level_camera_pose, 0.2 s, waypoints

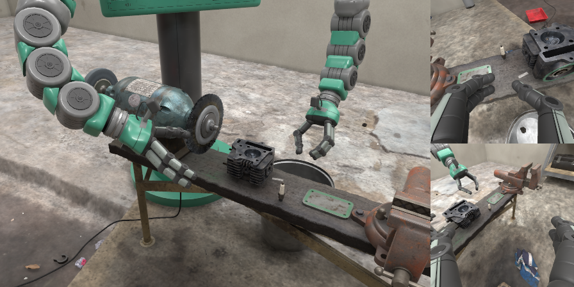R -57 422 622, 85 52 7, 10 -3 -99, 126, tips 0 -88 138, 12 86 139, -12 86 139. L 253 539 816, -42 65 -63, -70 21 68, 28, tips 0 25 145, 12 -20 146, -12 -20 146. Camera 1059, 0 53 85, 100 0 0
R486605406585552507510497401126t500500500i500500500m500500500 L563635454458565437430521568028t500500500i500500500m500500500

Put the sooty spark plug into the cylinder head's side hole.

R492609407582556511515497401126 L559634447452564441442527577018t500495498i500503499m500502499
